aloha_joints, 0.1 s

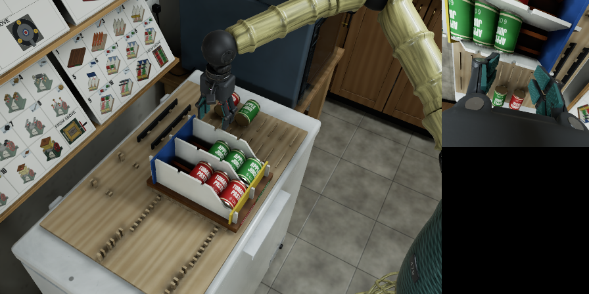R joints 135 57 47 105 -69 -81 -30, 704 -380 1026, 1 1 -100, 92 -38 0, 67. Torso joints 577. Camera 600 486 1884, 6 -66 -75, -99 -14 4
[2.350, 0.997, 0.815, 1.838, -1.205, -1.406, -0.522, 0.60, 0.577]

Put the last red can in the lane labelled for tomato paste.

[2.363, 1.060, 0.790, 1.808, -1.236, -1.442, -0.590, 0.60, 0.577]
